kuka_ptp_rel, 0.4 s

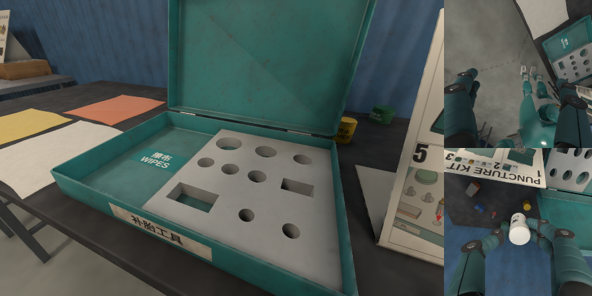R joints 117 126 -77 121 105 -107 -27, 265 -495 362, 19 -17 -97, 69 73 1, 23, tips 0 -20 145, 12 20 146, -12 20 146. L joints 131 60 -86 64 -61 115 -53, 474 233 482, 0 0 -100, 0 -100 0, 126, tips 0 75 145, 12 -74 147, -12 -74 147. Torso joints 482. Base. Head -31 32. Camera 185 -47 239, 73 -44 -52, -52 -85 0

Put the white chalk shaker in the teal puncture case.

R: PTP_REL {A1 0.35, A2 -0.78, A3 1.94, A4 2.19, A5 1.46, A6 -1.01, A7 3.19}
R: GRIP(8.5)
L: PTP_REL {A1 -0.05, A2 0.01, A3 -0.01, A4 0.04, A5 0.01, A6 -0.03, A7 0.01}
